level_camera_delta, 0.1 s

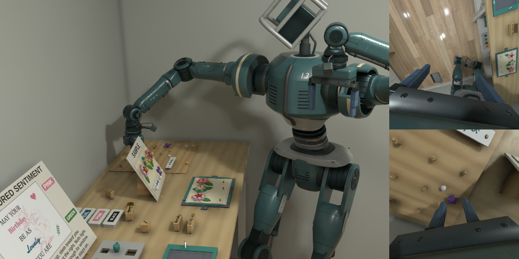R -279 745 1797, -1 100 1, 46 1 -89, 37. L 373 382 1243, 0 100 0, -76 0 65, 110. Base. Camera 790, -1 33 95, 100 4 0

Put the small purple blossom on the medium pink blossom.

R499506501500500500500 L500500500 B500500500
